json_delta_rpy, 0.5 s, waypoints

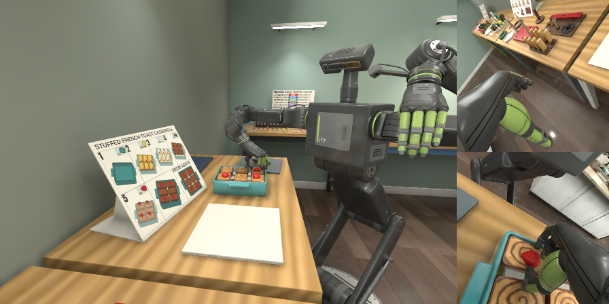R 323 -201 920, -1 0 -100, -65 76 0, 22, tips 16 21 107, 17 72 108, 6 44 74, -10 40 66, -21 39 59. L 352 370 1140, 1 0 -100, -91 -42 -1, 96, tips 15 12 123, 21 -106 124, 4 -106 125, -13 -107 122, -28 -104 102. Base. Camera 954 623 1247, -49 -84 -23, -86 51 0

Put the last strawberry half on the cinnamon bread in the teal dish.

{"right": {"position": {"x": 2.0, "y": -1.6, "z": 18.9}, "rotation": {"roll": -0.2, "pitch": -0.2, "yaw": -0.4}, "grip": 0.26, "thumb": {"thumb_x": -0.1, "thumb_y": -1.9, "thumb_z": -1.0}, "index": {"index_x": -0.2, "index_y": 2.7, "index_z": 0.0}, "middle": {"middle_x": 0.0, "middle_y": 0.1, "middle_z": -0.3}, "ring": {"ring_x": 0.0, "ring_y": 0.0, "ring_z": 0.2}, "little": {"little_x": 0.3, "little_y": 0.1, "little_z": 0.2}}, "left": {"position": {"x": -0.2, "y": -0.3, "z": 0.1}}, "base": {"forward": 0.2, "left": 0.1, "turn_left": 0.0}}
